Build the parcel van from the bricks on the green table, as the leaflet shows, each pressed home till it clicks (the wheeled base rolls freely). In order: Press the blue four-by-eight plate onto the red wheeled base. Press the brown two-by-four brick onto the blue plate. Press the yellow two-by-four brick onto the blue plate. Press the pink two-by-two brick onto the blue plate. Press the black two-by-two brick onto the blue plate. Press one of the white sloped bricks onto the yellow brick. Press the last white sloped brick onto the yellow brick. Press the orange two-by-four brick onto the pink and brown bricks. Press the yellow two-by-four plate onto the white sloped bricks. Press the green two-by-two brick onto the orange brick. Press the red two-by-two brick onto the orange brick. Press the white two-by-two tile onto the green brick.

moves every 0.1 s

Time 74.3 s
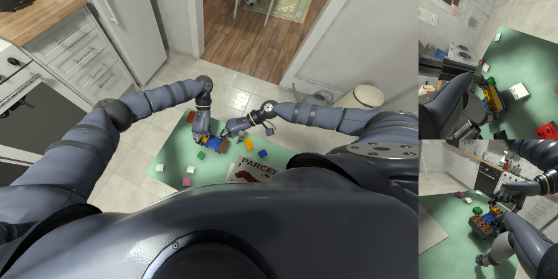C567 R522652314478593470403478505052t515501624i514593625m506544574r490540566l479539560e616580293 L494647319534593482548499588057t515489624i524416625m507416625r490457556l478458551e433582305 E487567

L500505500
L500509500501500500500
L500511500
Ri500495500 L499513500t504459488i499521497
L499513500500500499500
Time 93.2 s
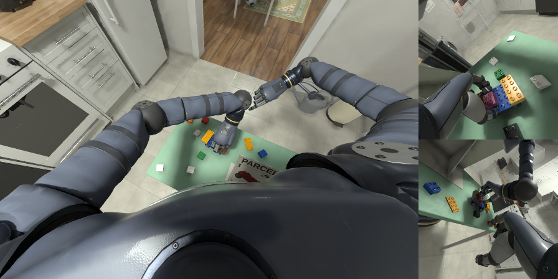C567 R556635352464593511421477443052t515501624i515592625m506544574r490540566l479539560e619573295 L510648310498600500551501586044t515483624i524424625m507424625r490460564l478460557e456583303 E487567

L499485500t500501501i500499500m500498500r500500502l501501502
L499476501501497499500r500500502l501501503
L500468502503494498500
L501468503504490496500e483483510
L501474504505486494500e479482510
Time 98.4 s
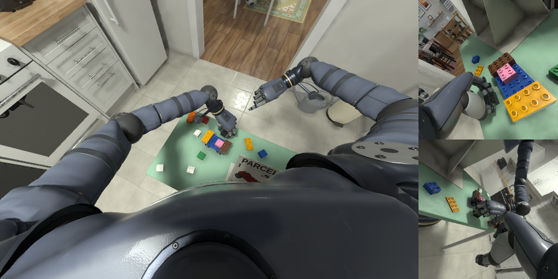C567 R556635352464593511421477443052t515501624i515592625m506544574r490540566l479539560e619573295 L518657327500600500417500556025t514472624i526433625m507432625r490460560l479460554e437591300 E487567

L499481499501499499500
L498472498503494498500
L496467496504489496500r499499498l500499499
L494467495505486495500
L493471494505484495500
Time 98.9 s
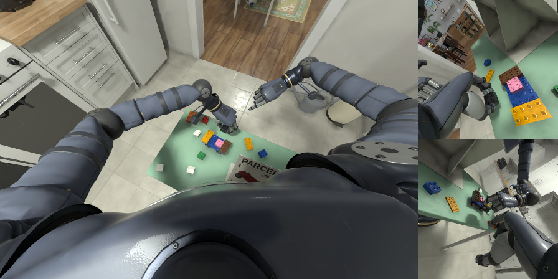C567 R556635352464593511421477443052t515501624i515592625m506544574r490540566l479539560e619573295 L517641326506600508409502541025t514472624i526433625m507432625r490458557l478459552e425587301 E487567

L494476494504483494500r500499499l500499499
L495479494503483494500
L494481494502482494500
L494483494501482495500e478498491
L494486494500482495500
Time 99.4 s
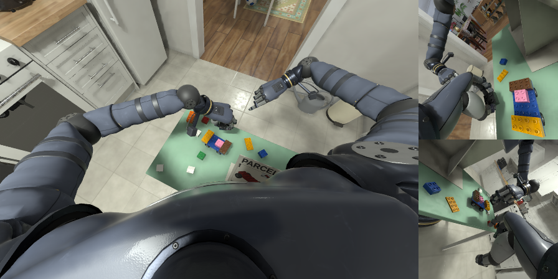C567 R556635352464593511421477443052t515501624i515592625m506544574r490540566l479539560e619573295 L514630323512598515401510509025t514472624i526433625m507432625r490457556l478458551e410586296 E487567

L494488494500482496500
L494490494499482496500
L495492494499482496500
L494494494498482497500
L494495494497482497500t508457478
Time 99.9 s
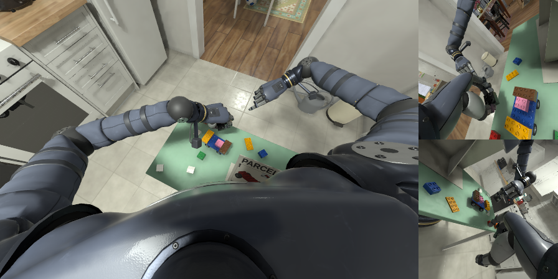C567 R556635352464593511421477443052t515501624i515592625m506544574r490540566l479539560e619573295 L510625320513598517405517476025t514472624i526433625m507432625r490457556l478458551e404591289 E487567

L494497495496481498500
L495499495496481499500
L496501495496482499500
L495503495495483500500
L495505495494483501500
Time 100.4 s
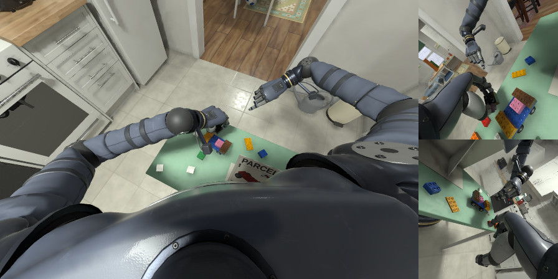C567 R556635352464593511421477443052t515501624i515592625m506544574r490540566l479539560e619573295 L507626317510599512419515444025t516472624i526433625m507432625r490457556l478458551e405600282 E487567

L495508495494482502500
L496511495494482503500
L496514496494483503500
L496519497494485504500
L497523497494488504500
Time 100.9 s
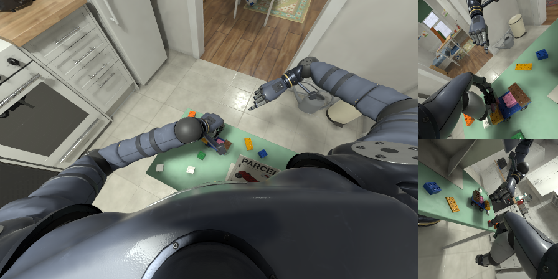C567 R556635352464593511421477443052t515501624i515592625m506544574r490540566l479539560e619573295 L505634315502600502440503420025t516472624i526433625m507432625r490457556l478458551e412607278 E487567

L498523497496492503500
L499519499
L500511500500499501500
hold
hold
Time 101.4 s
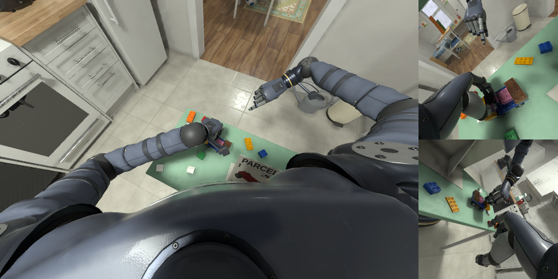C567 R556635352464593511421477443052t515501624i515592625m506544574r490540566l479539560e619572295 L504641314500600500444500417025t516472624i526433625m507432625r490457556l478458551e414610275 E487567

hold
L499501500500499500500
L499503499501498499500
L499504499
L500504500
L500504501
